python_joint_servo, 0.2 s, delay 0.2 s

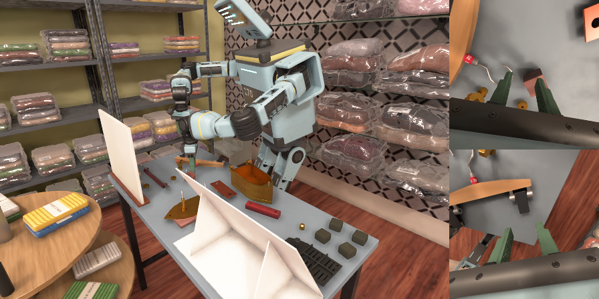R joints 103 33 -103 104 -94 77 22, 440 -134 144, 0 0 -100, 77 -64 0, 40. L joints 83 28 -90 92 -109 81 46, 459 115 60, -1 0 -100, 34 94 0, 40. Torso joints 493. Base. Camera 683 1163 609, -31 -86 -40, -93 35 -3
right.servo_j([1.794, 0.573, -1.805, 1.820, -1.639, 1.344, 0.378])
right.gripper.move(0.040)
left.servo_j([1.440, 0.482, -1.572, 1.613, -1.899, 1.420, 0.807])
left.gripper.move(0.040)
torso.move(0.493)
base.move(0.000, 0.000, 0.000)

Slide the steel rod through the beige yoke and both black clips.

left.servo_j([1.478, 0.475, -1.584, 1.454, -1.843, 1.378, 0.363])
